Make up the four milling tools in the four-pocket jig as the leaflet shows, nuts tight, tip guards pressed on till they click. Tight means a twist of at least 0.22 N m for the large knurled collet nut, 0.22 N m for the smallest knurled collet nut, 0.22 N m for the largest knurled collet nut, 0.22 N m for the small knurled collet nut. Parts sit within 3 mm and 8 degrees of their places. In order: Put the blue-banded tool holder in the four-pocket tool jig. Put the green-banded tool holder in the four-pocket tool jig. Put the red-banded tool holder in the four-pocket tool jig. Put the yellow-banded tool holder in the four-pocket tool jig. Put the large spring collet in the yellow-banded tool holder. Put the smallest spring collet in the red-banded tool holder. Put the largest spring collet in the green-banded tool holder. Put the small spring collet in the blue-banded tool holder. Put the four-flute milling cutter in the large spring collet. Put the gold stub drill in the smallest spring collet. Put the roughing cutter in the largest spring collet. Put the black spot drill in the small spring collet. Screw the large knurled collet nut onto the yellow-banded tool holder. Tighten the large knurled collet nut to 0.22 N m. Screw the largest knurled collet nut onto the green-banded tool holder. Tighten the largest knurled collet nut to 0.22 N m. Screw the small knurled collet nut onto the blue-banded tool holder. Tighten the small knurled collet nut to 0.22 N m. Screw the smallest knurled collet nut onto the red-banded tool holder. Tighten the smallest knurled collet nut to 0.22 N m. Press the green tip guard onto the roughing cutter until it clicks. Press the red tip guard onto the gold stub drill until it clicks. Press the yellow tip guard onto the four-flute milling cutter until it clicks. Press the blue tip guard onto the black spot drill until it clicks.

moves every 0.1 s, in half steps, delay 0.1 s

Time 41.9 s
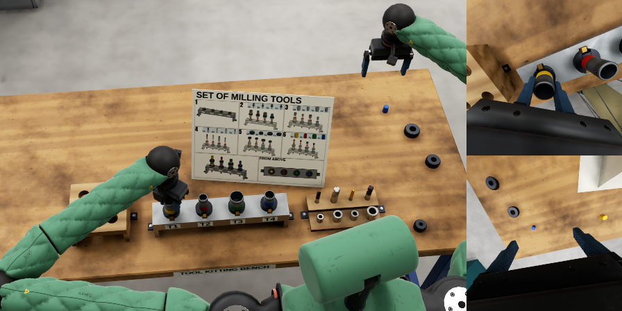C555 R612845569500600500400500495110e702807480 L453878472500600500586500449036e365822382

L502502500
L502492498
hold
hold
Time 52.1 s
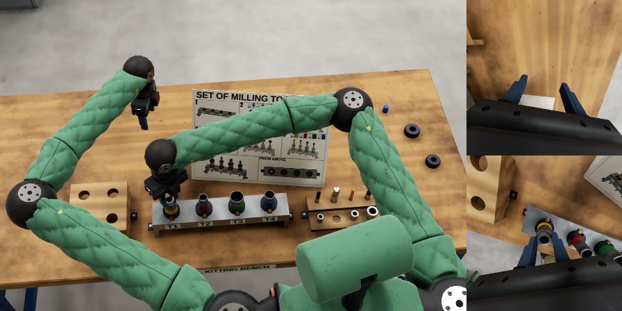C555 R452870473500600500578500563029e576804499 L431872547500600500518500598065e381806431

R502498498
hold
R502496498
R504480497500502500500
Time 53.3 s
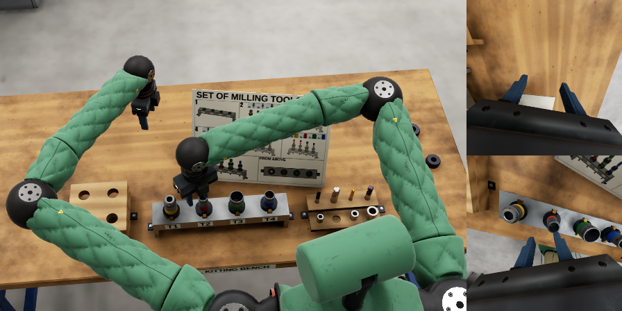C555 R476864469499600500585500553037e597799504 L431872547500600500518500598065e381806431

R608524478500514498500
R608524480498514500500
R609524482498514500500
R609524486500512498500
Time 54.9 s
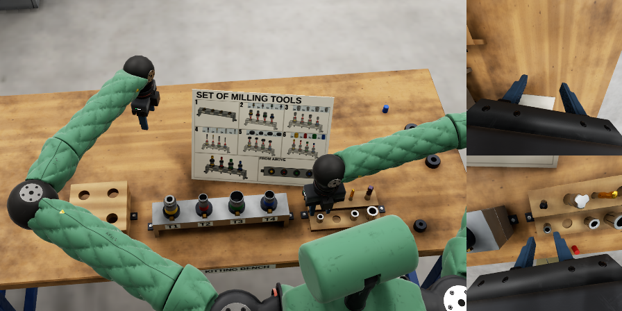C555 R562891474500600500599500516037e684813492 L431872547500600500518500598065e381806430

R504508499
hold
hold
R502500498
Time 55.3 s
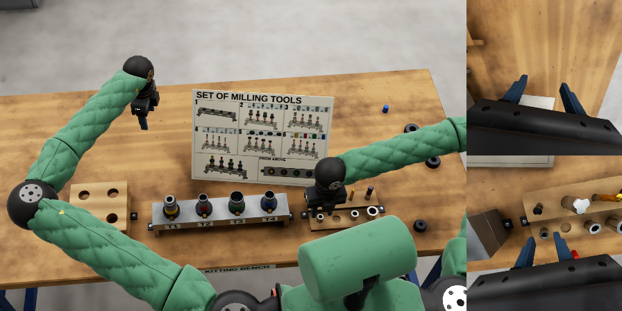C555 R563894475500600500599500516037e685814492 L431872547500600500518500598065e381807430

R500510498
R500520498
R502522500
R502518500
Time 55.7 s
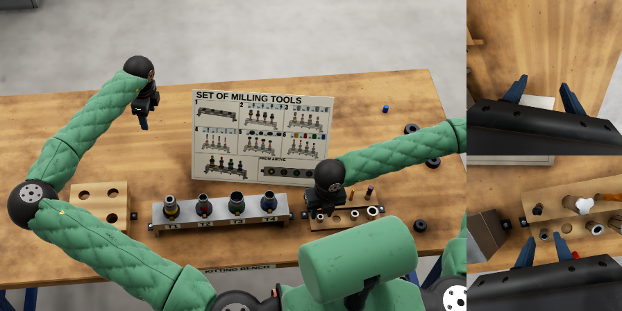C555 R563897474500600500599500516037e684816492 L431872547500600500518500598065e381807430

R502508498
R502500498
hold
R502498498500500502463
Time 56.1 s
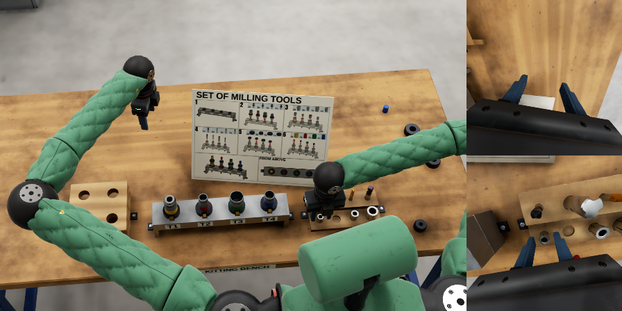C555 R563899475500600500599500516037e684818493 L431872547500600500518500598065e381807430

hold
hold
hold
hold
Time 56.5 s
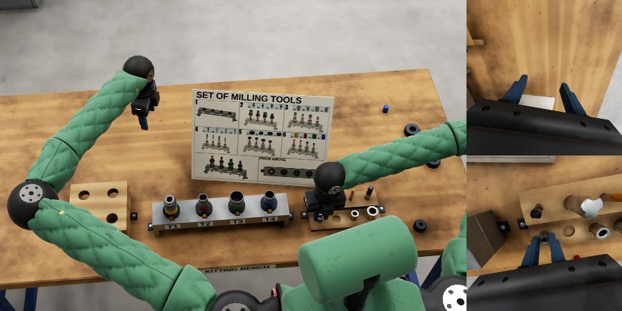C555 R563899474500600500599500516020e685818492 L431872547500600500518500598065e381807430

hold
R502482498
R502456498
R489432494e486460503
R467416486e462448513
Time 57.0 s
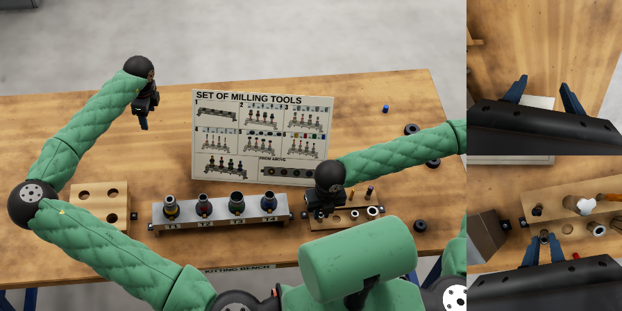C555 R563895474499600500599501516020e685816492 L431872547500600500518500598065e381807430

R443418478
R425432471
R413444469
R409458468e390472533
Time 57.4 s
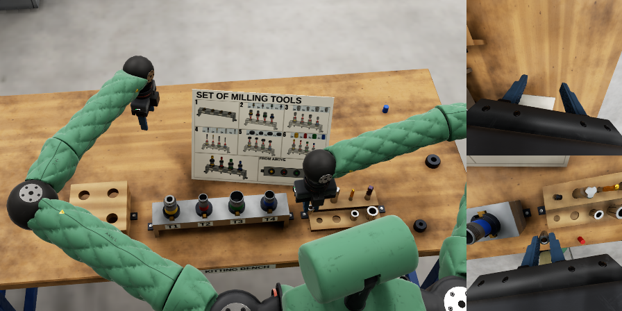C555 R551878470500600500599500516020e672805497 L431872547500600500518500598065e381807430

R401462470
R399464472
R401464482
R399464492
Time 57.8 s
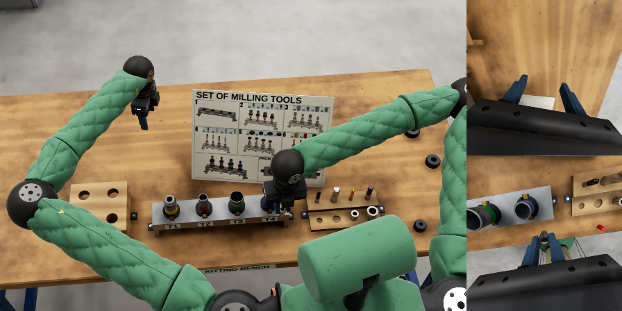C555 R529870464500600500599500515020e647798503 L431872547500600500518500598065e381806431

R401466504
R398464511
R400464521
R401464527
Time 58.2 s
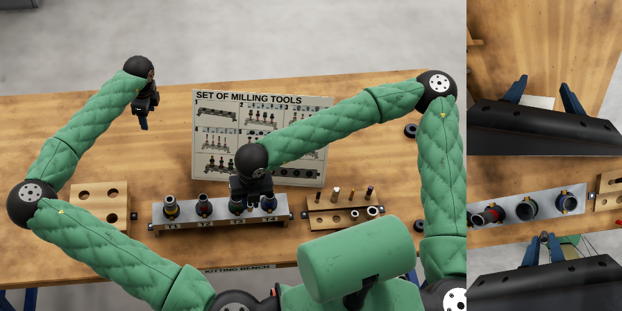C555 R506863465500600500599500515020e625794505 L431872547500600500518500598065e381806431

R406470530
R406478532
R424498526
R448524518
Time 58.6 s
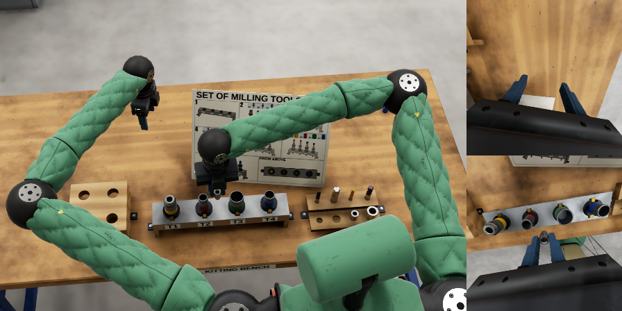C555 R484857471500600499599500516020e606793504 L431872547500600500518500598065e381806431

R473538509
R493538503e480522502
R502526500e490516502
Re492512501
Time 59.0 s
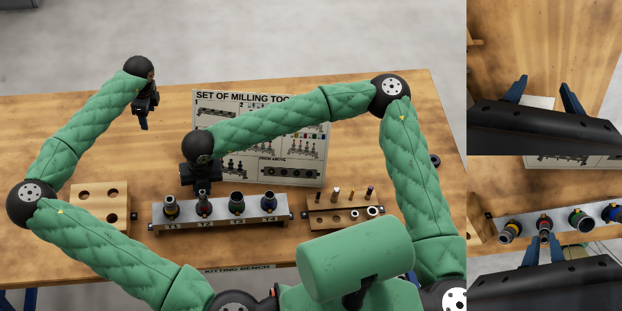C555 R476864474500600500599500515020e599796503 L431872547500600500518500598065e381806431

hold
hold
hold
R502500498
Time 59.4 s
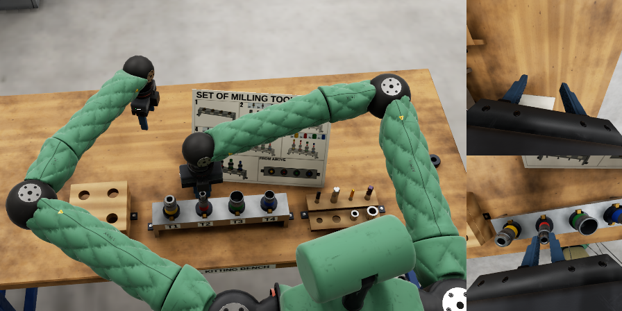C555 R476866474500600500599500516020e598796504 L431872547500600500518500598065e381806431

R504502497
R504504497
R502506498
R502506498
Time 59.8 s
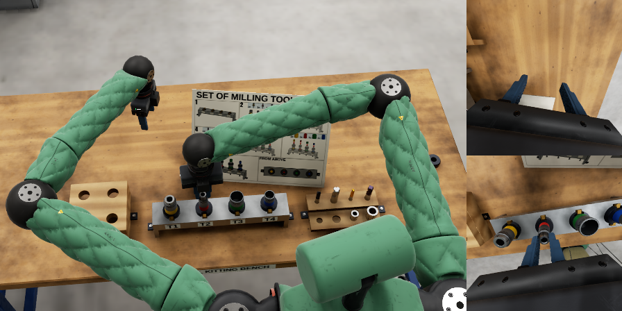C555 R476867474500600500599500516020e599797504 L431872547500600500518500598065e381806431

R502506500
R502506500
R504508497
hold
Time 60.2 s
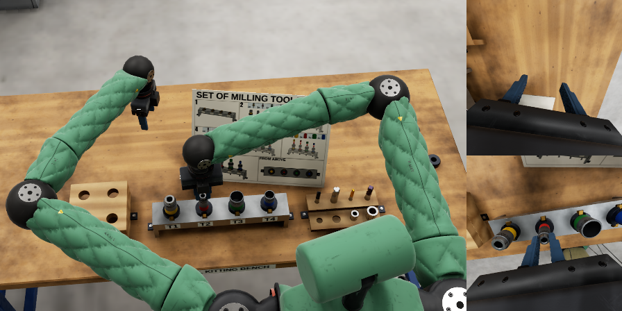C555 R476869475500600500599500516020e598798504 L431872547500600500518500598065e381806431

R502496498
hold
hold
hold
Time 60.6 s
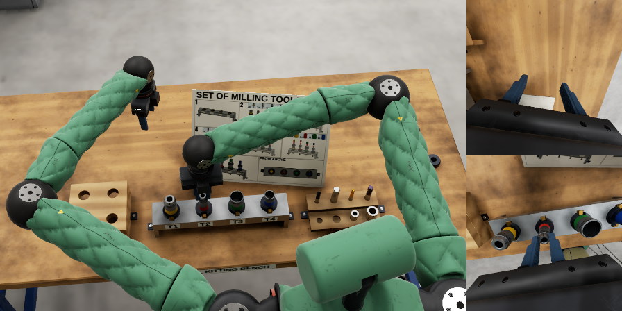C555 R476869474500600500599500516020e598798504 L431872547500600500518500598065e381806431

hold
hold
R504498497500500500515
hold
hold
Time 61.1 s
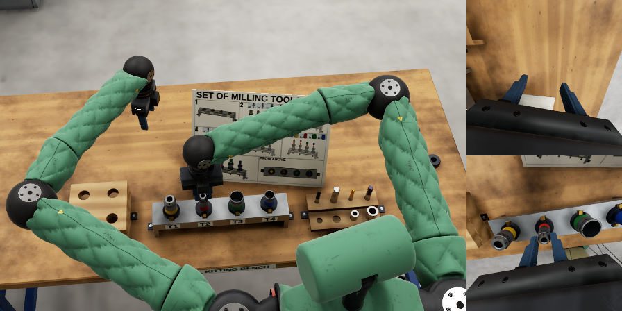C555 R476869474500600500599500516035e598798504 L431872547500600500518500598065e381806431

hold
R504486497500500500503
R506462497
R522450498502496500511
